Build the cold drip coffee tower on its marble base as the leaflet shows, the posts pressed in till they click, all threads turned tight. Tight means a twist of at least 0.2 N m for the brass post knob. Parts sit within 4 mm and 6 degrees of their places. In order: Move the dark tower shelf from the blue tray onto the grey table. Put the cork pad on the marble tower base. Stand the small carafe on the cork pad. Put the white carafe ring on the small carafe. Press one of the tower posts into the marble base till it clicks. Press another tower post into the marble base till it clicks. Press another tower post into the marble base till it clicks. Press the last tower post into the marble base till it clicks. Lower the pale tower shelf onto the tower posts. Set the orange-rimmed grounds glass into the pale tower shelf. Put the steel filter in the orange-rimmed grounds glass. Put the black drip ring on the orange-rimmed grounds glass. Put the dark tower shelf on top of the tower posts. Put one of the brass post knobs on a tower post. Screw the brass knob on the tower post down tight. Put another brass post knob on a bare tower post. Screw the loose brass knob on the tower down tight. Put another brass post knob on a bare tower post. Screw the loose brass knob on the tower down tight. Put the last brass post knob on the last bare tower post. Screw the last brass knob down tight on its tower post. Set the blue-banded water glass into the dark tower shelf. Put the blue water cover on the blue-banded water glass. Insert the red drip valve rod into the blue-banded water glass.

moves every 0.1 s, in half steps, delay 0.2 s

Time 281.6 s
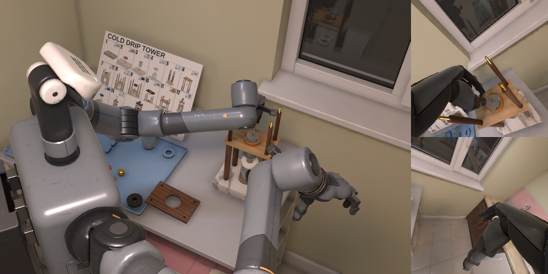C547 R566748428500600500591500541096t517487622i529606623m506607625r482607621e510707331 L542809554499600500467500406000t517464624i524442625m506455564r486457556e447782521

L500510504502500501500
L501510503
L500510500
L500510500
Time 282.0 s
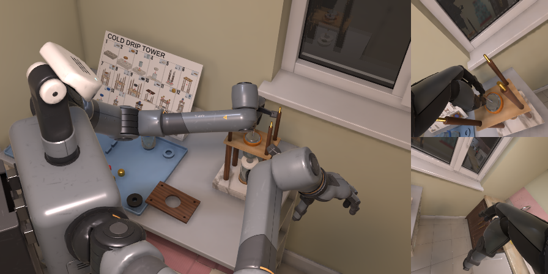C547 R566748428500600500591500541096t517487622i529606623m506607625r482607621e510707331 L543811555499600501467501406000t517464624i524442625m506455564r486457556e447782522

L500510500t503488496
hold
hold
L498500499
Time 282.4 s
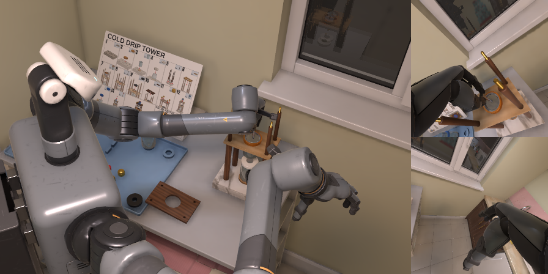C547 R566748428500600500591500541096t517487622i529606623m506607625r482607621e510707331 L543813555499600501467501406000t517464624i524442625m506455564r486457556e446782521

L498506499
L500514500
L500524500
L500534500
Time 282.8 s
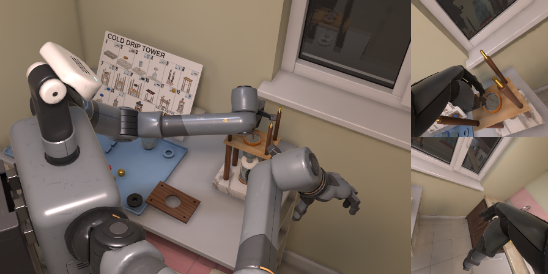C547 R566748428500600500591500541096t517487622i529606623m506607625r482607621e510707331 L543815555499600501467501406000t517464624i524442625m506455564r486457556e446783521

L500538500
L498536499
L498528499
L500518500
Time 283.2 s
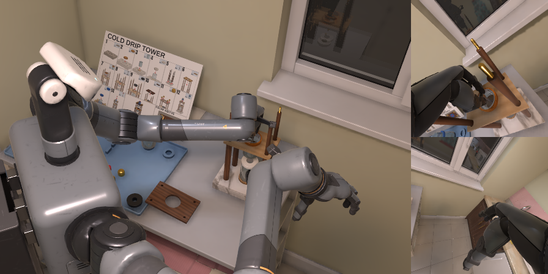C547 R566748428500600500591500541096t517487622i529606623m506607625r482607621e510707331 L542823555499600501467501406000t517464624i524442625m506455564r486457556e445784520

L500508500
hold
hold
hold
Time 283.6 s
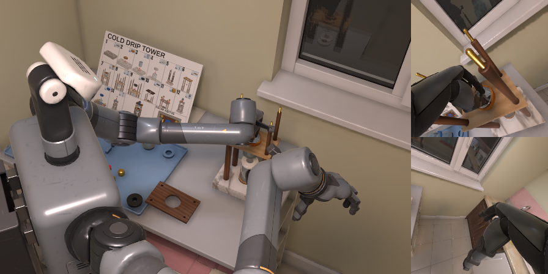C547 R566748428500600500591500541096t517487622i529606623m506607625r482607621e510707331 L542825555499600501467501406000t517464624i524442625m506455564r486457556e445784519

Lt501494498i499507498
Lt499500500i500501500
L500498500t500501500i500499500
Lt501502500i500498500
Lt501502500i500498500
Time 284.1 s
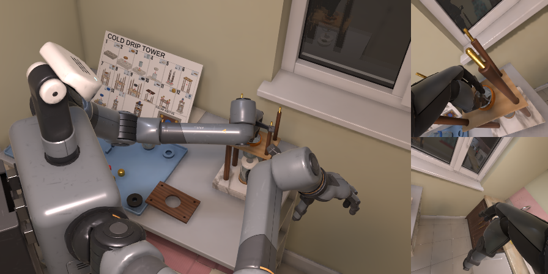C547 R566748428500600500591500541096t517487622i529606623m506607625r482607621e510707331 L542825555499600501467501406001t516465624i525440625m506455564r486457556e445784519

Lt500503500i500497500
Lt500504500m500500501
Lt500505500
Lt500506500i500498500
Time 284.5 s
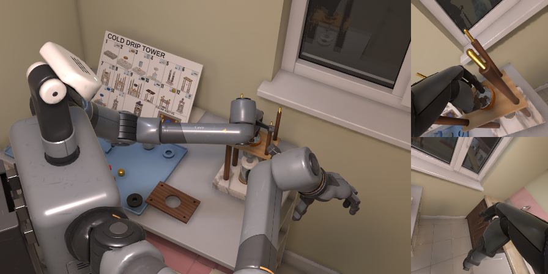C547 R566748428500600500591500541096t517487622i529606623m506607625r482607621e510707331 L542825555499600501467501406003t517467623i525439624m506455565r486457556e445784519

hold
Lt500506501
L499498497t499507501i500497500
L499496497i500496501
L499494497t499508502
L499490497
L501484498
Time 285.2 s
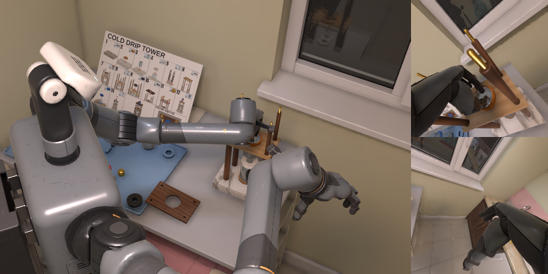C547 R566748428500600500591500541096t517487622i529606623m506607625r482607621e510707332 L542824555499600501467501406004t517468623i525439624m506455565r486457556e445784519

L501472498t500506501i500501500
L499454497t500502500m500501501r500501502
L495444491t500497500m500501505r500502506
L489442480m500501507r500503507e499494508
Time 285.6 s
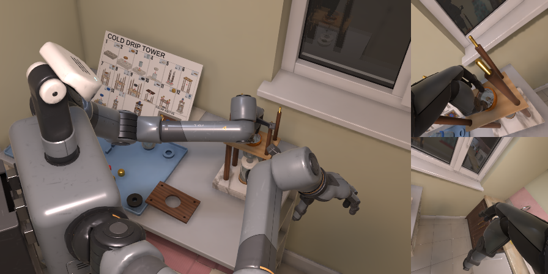C547 R566748428500600500591500541096t517487622i529606623m506607625r482607621e510707331 L542818555499600501467501406012t517475624i525437625m506455565r486457557e446784520

L479454466t500497500m500501507r500502506
L473466450502506501500t500498499m500500505r500500505
L467480437500512500500m500500503r500500503
L464492429499518502500r500500502
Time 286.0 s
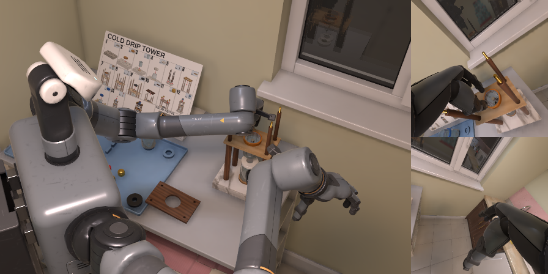C547 R566748428500600500591500541096t517487622i529606623m506607625r482607621e510706331 L540808549499600502467501406008t517471624i525437625m506457572r487460564e443784520

L467500433499522502500m500500501
L471502445499524502500
L478502459499520502500m500500501
L487500473500512500500
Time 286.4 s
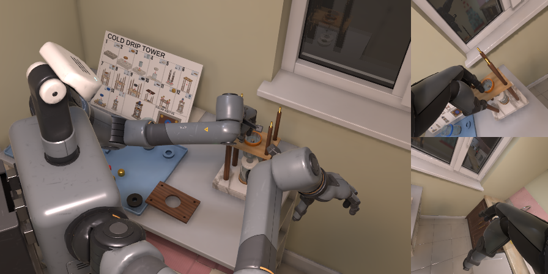C547 R566748428500600500591500541096t517487622i529606623m506607625r482607621e510706331 L532807533499600502451501413007t517470623i525437625m506456574r487460566e435789518

L493500484500508500500
hold
hold
hold
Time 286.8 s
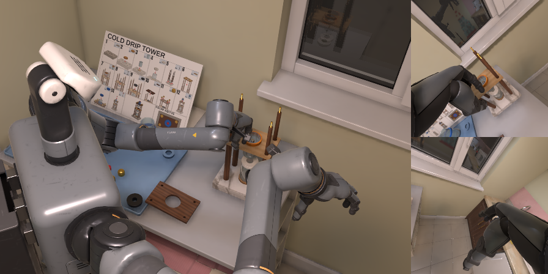C547 R566748428500600500591500541096t517487622i529606623m506607625r482607621e510706332 L530807529499600502445501416007t517470623i525437625m506457575r487460566e432790518

Lt500501501i500498501m500500501
Lt500510502i501487502m500499511
Lt500525502i502474502m500485534
Lt500536499i504463498m500462546
Lt500533497m500442537
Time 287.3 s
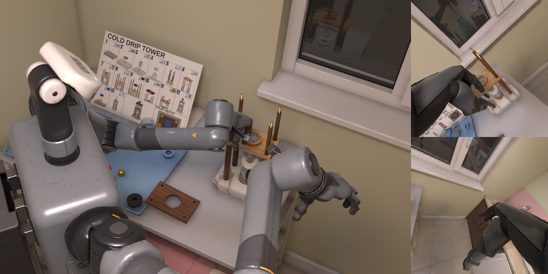C547 R566748428500600500591500541096t517487622i529606623m506607625r482607621e510706331 L530807529499600502445501416023t517480625i526425627m506455588r487460566e432790518

Li502482496m500455517
Lm500472502
Lm500488499
hold
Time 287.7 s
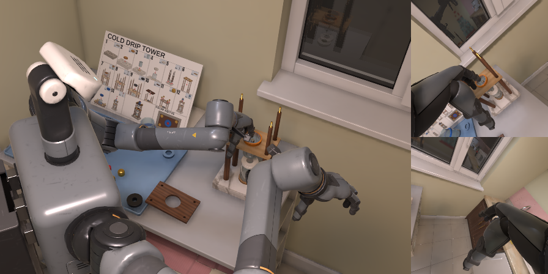C547 R566748428500600500591500541096t517487622i529606623m506607625r482607621e510706331 L530807529499600502445501416095t517511623i529396624m506402626r487460566e432790518

L496504500500498500500t500496501i499509501m500507499
L489510500500496500500t500490502i499511501m500511500
L478520502500492500500t500485502i499512501m500512500e478506500
L462534502500488500500t500486500i499511500m500512500e465510496
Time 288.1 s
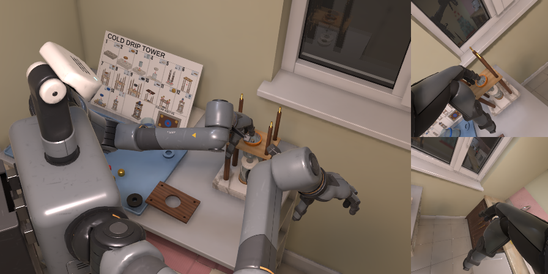C547 R566748428500600500591500541096t517487622i529606623m506607625r482607621e510706331 L529808529499600502447501415090t517508623i528402625m506401624r487460566e431790518

L449550503500482500500t500490500i499510500m500510500e451516489
L438560503500478500500t500497500i500504500m500505500e440518482
L430566502500478500500t500498500e435518480
L428568503500476500500t500494500i500501500m500502500e431514478
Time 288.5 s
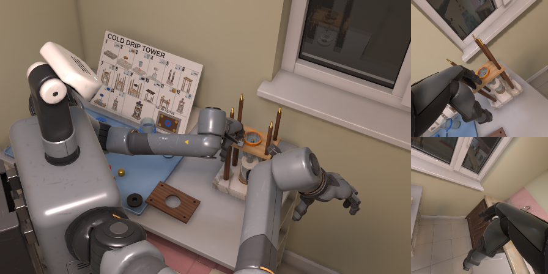C547 R566748428500600500591500541096t517487622i529606623m506607625r482607621e510706331 L518818530499600502458501409064t517494624i527414625m506413625r487460566e421793516

L428566503500476500500t500499500m500502500
L425568504500474500500t500499500i500501500
L423568503500474500500t500495500i500503500m500504500r500500499
L423568503500474500500t500498500i500501500m500501500r500500501
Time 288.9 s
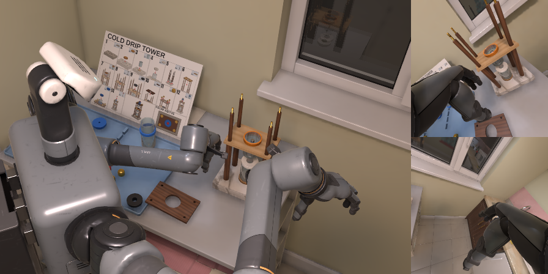C547 R566748428500600500591500541096t517487622i529606623m506607625r482607621e510706331 L504831530499600501472501404061t517492624i527414625m506415625r487460566e407796510

L425566504500476500500t500494500i500504500m500503500r500500499
L425566504500476500500t500502500i500499500m500498500r500500501e446496478
L423568503500474500500t500503500i500499500e449494477
L423568503500474500500e454494475
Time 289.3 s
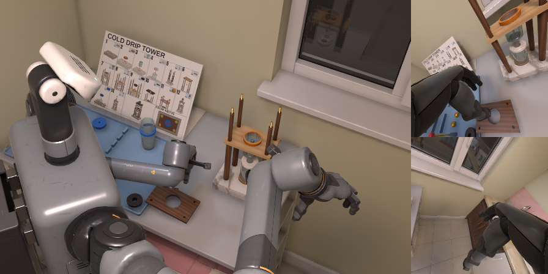C547 R566748428500600500591500541096t517487622i529606623m506607625r482607621e510706331 L487845531499600501491501400054t517488624i527417625m506417625r487460566e394796504

L421566502500476500500
L421562502500476500500
L419558502500476500500
L419554502500476500500
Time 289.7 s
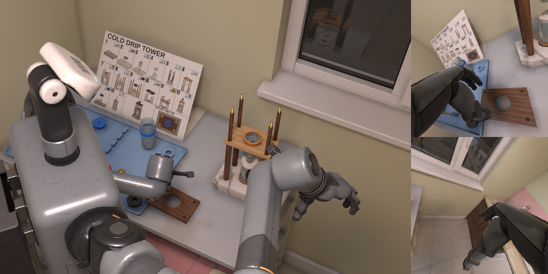C547 R566748428500600500591500541096t517487622i529606623m506607625r482607621e510707332 L468862531500600501512501401060t517491624i527415625m506415625r487460567e384794498

L423550503500478500500e469488481
L436540504500480500500e475488488
L451530504500486500500
L468520500500490500500
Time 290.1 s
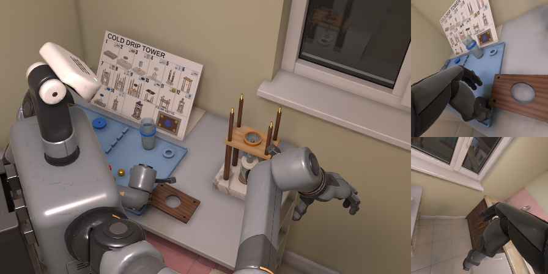C547 R566748428500600500591500541096t517487622i529606623m506607625r482607621e510707331 L452872532500600500529500404060t517491624i527415625m506415625r487460567e377792493

L483510500
L494504500
hold
hold
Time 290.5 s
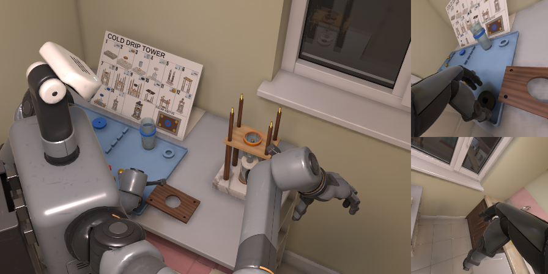C547 R566748428500600500591500541096t517487622i529606623m506607625r482607621e510706331 L447875532500600500533500406060t517491624i527415625m506415625r487460567e375791492

L499508497499500502500
L500518496
L502522496
L501522498500502500500
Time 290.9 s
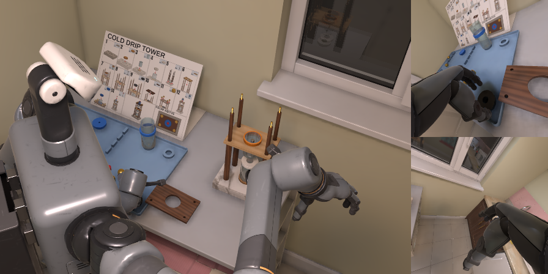C547 R566748428500600500591500541096t517487622i529606623m506607625r482607621e510706331 L447877532499600500533500406060t517491624i527415625m506415625r487460567e376792491

L500520500
L500514500
hold
hold
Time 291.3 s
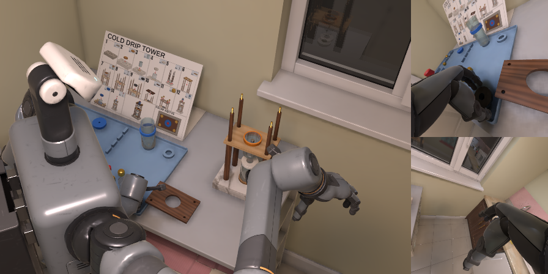C547 R566748428500600500591500541096t517487622i529606623m506607625r482607621e510706331 L447881531499600500532500405060t517491624i527415625m506415625r487460567e377792491

hold
Lt500495500i500505500m500506500
Lt500490500i499511500m500511500
Lt500489500i499512500m500512500
Lt500489500i499510500m500507500
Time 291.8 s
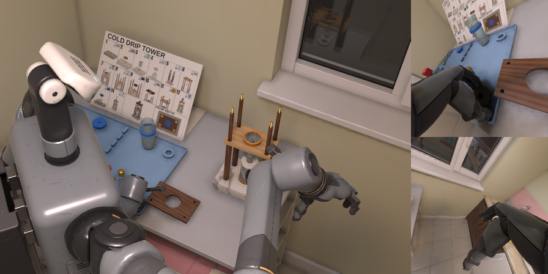C547 R566748428500600500591500541096t517487622i529606623m506607625r482607621e510706331 L447881531499600500532500405047t517486624i526422625m506422625r487460567e377792491

Lt500497499i500502499m500501499
Lt501486498i500505499m500505498r500500498
Lt502476495i499510498m500510497r500500497
Lt502474495i499513498m500512497
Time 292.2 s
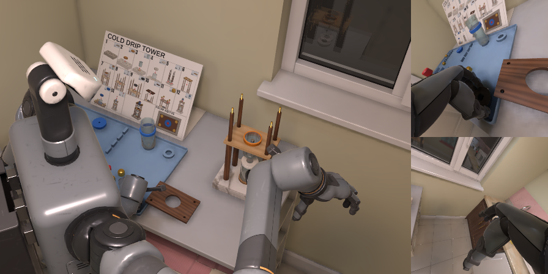C547 R566748428500600500591500541096t517487622i529606623m506607625r482607621e510706331 L447881531499600500532500405045t517485624i526423625m506424624r487460566e377792491

L500498500t502473494i499515497m500514496r500500497
L500494500i499515497m500515496r500500497
L500482500t503473494r500500497
L502466501500502500500r500500497
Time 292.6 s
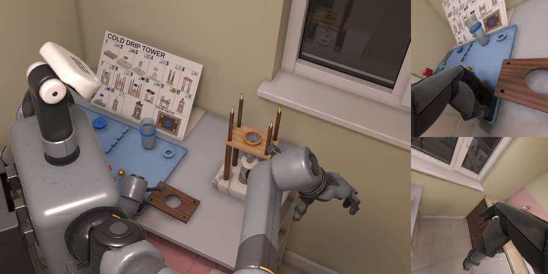C547 R566748428500600500591500541096t517487622i529606623m506607625r482607621e510706331 L447881531499600500532500405043t516484624i526424625m506424624r487460563e377792491

L509450499500508500500e483488510
L522436500500512500500r500499497e485488515
L537430500500516500500e496494516
L555432499500520500500e511502520
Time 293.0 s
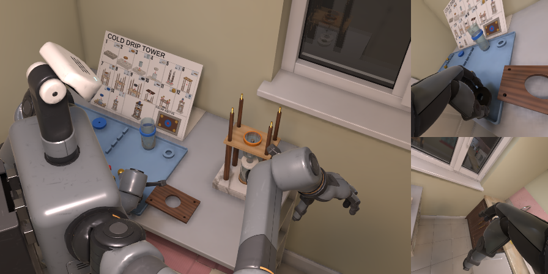C547 R566748428500600500591500541096t517487622i529606623m506607625r482607621e510706331 L449871531499600500527500404043t516484624i526424624m506424624r487460559e374790493

L571434496500522500500r500499498e524510525
L580436496500524500500e536514528
L581438497500526500500e544514529
L583438497500526500500e548514530
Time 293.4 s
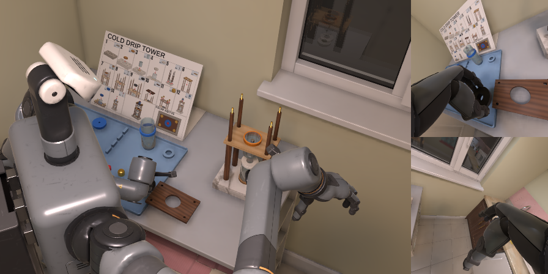C547 R566748428500600500591500541096t517487622i529606623m506607625r482607621e510707331 L466854531499600500509500400043t516484624i526424624m506424624r487458557e378792498

L583438497500524500500e554514531
L583438497498524499500e559512531
L584438495498526499500e561510531
L582438495500526500500e565506531
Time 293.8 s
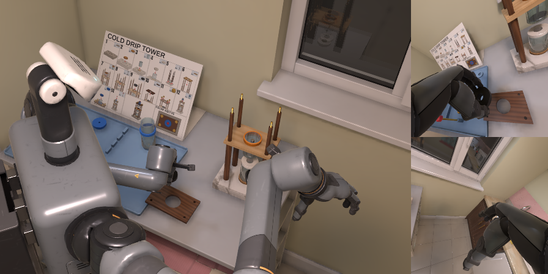C547 R566748428500600500591500541096t517487622i529606623m506607625r482607621e510706331 L482843530499600500493500400043t516484624i526424624m506424624r487458556e390795505

L581438497500526500500
L581438497500526500500
L581438497500526500500
L584438495498524499500
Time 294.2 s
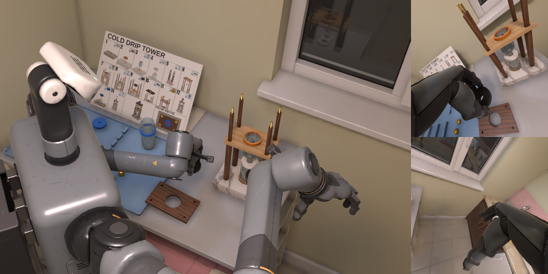C547 R566748428500600500591500541096t517487622i529606623m506607625r482607621e510706331 L500829529499600501473500404043t516484624i526424624m506424624r487458556e405796511

L584436495499524497500
L581438497501524498500e576482527
L576444503500520500500
L573450512500514500500
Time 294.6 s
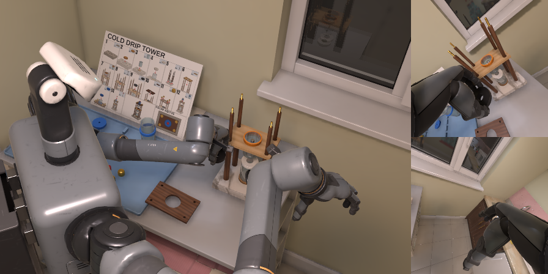C547 R566748428500600500591500541096t517487622i529606623m506607625r482607621e510706331 L519816529499600500456500410043t516484624i526424624m506425624r487458556e422793516

L563464526499502497500t504473494r500499500
L552476543499488497500
L546488558501482498500
L541496569500480500500
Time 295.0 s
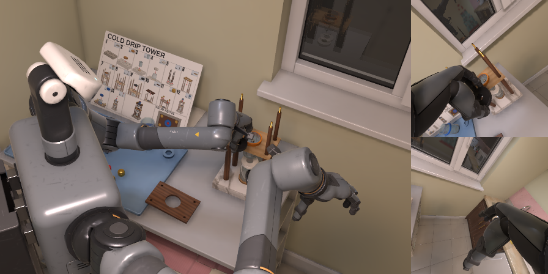C547 R566748428500600500591500541096t517487622i529606623m506607625r482607621e510707331 L533807534499600500454499411043t517484624i526424624m506425624r486457556e436789518

L536508571500482500500
L530522564501488498500
L523534548
L515542532e505492509
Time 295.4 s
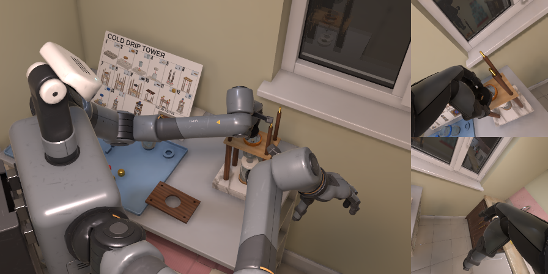C547 R566748428500600500591500541096t517487622i529606623m506607625r482607621e510706331 L542810550499600499466499406043t517484624i526424624m506425624r486457556e445784520

L508542518
L501536507
L499522502
L498510499
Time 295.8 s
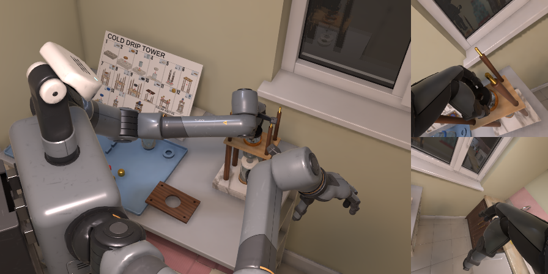C547 R566748428500600500591500541096t517487622i529606623m506607625r482607621e510706331 L543818554499600500466500406043t517484624i526424624m506425624r486457556e446783521

hold
hold
hold
L500506504502498501500
L503514508503496503500
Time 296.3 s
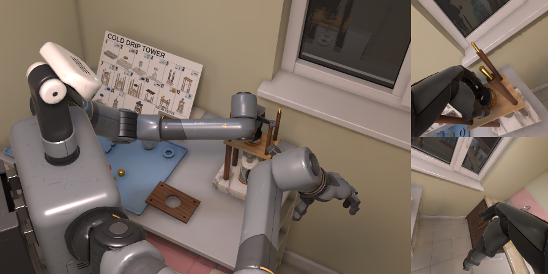C547 R566748428500600500591500541096t517487622i529606623m506607625r482607621e510706331 L543819554500600500466500406043t517484624i526424624m506425624r486457556e445783520

L504514506
L501510503
L500506500
L498506499
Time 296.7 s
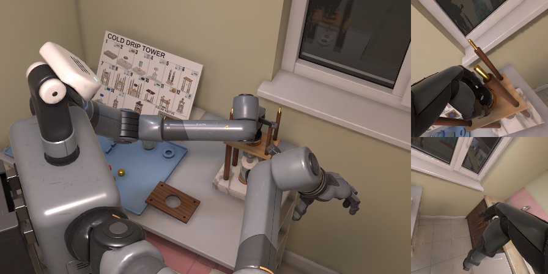C547 R566748428500600500591500541096t517487622i529606623m506607625r482607621e510706331 L544821555498600501468500405043t517484624i526424624m506425624r486457556e447783520

L498504499
hold
hold
L499502502t501473494
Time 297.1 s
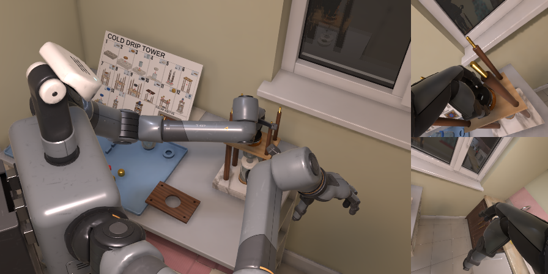C547 R566748428500600500591500541096t517487622i529606623m506607625r482607621e510706331 L543822555498600501468501405043t517484624i526424624m506425624r486457556e446783520

hold
L497502503
L496502500
L496500498
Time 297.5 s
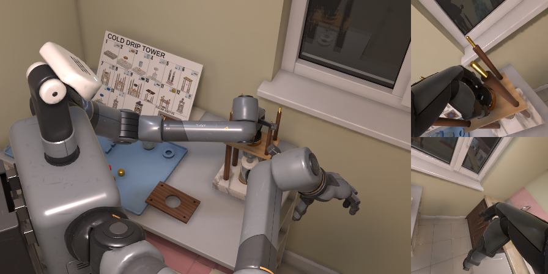C547 R566748428500600500591500541096t517487622i529606623m506607625r482607621e510707331 L543822555498600501468501405043t516484624i526424624m506425624r486457556e446783520

L498500495
L501500492
L503498493
L504498495
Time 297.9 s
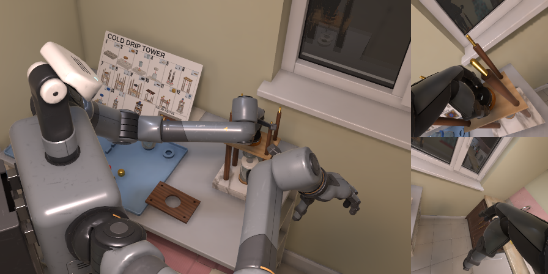C547 R566748428500600500591500541096t517487622i529606623m506607625r482607621e510706331 L543823555498600501468501405043t516484624i526424624m506424625r486457556e446783520

L507500499
L506498500
L503498503
L498498504t504473494
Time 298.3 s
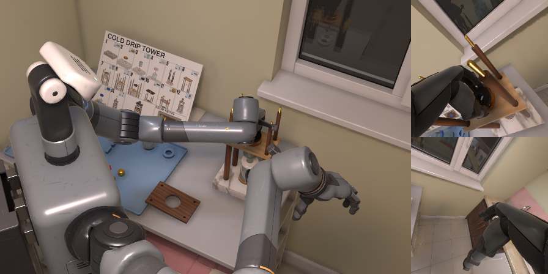C547 R566748428500600500591500541096t517487622i529606623m506607625r482607621e510706332 L544823555498600501468501405043t515484624i526424624m506424625r486457556e447783520

L496498505
L497500501
L498500495
hold
